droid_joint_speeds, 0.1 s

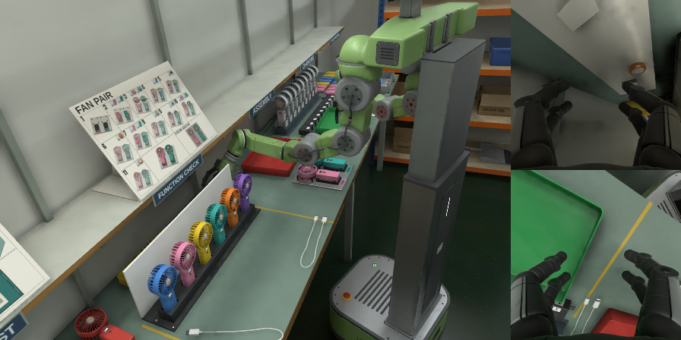R joints 18 -16 67 59 125 142 -32, 470 -321 80, 0 1 -100, -75 67 0, 84, tips 18 -50 147, 18 50 147, -18 50 147, -18 -50 147. L joints 11 5 46 42 -11 -86 -2, 607 449 53, 23 63 -75, -94 35 1, 76, tips 19 46 147, 18 -46 146, -18 -46 146, -18 46 146. Torso joints 714. Base. Camera -503 1180 913, 64 -57 -51, -71 -70 -10

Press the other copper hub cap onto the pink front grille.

[0.00, 0.01, 0.00, 0.00, 0.00, 0.00, 0.00, 0.33, 0.000, 0.000, 0.000, 0.000, 0.000, 0.000, 0.000, 0.000, 0.000, 0.000, 0.000, 0.000, 0.02, -0.18, 0.04, 0.10, -0.02, 0.06, -0.02, 0.40, 0.000, 0.000, 0.000, 0.000, 0.000, 0.000, 0.000, 0.000, 0.000, 0.000, 0.000, 0.000, 0.000, 0.000, 0.000, 0.00]
